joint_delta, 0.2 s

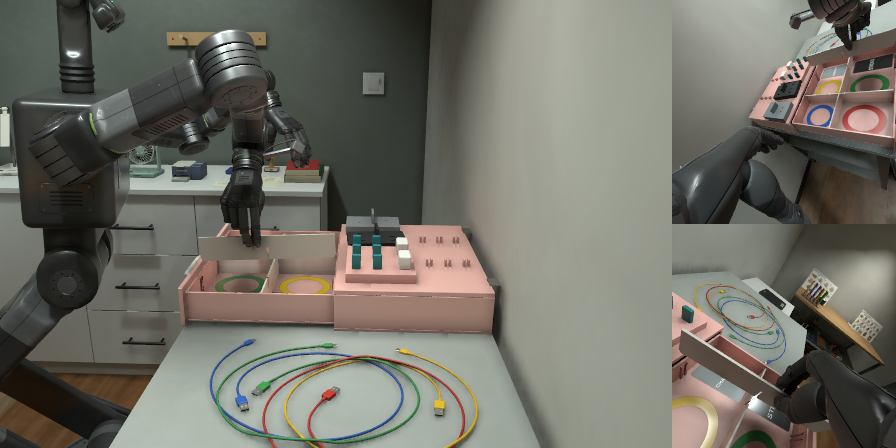R joints 123 22 -123 119 -69 102 10, 341 -191 942, 2 -10 -99, -27 -96 9, 0, tips 15 40 124, 24 54 125, 6 55 125, -10 42 56, -22 42 51. L joints 64 53 -35 110 87 -87 -8, 457 215 1015, 0 0 -100, -57 82 0, 96, tips 15 12 123, 21 -106 124, 4 -106 125, -13 -107 122, -28 -104 102. Torso joints 258. Base. Camera 263 -1283 1324, 21 93 -31, 98 -22 0

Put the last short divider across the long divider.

R480492484499482479509500t502516494i498492497m500493497r500500500l501500500 L501500501501501499501500 B500500500
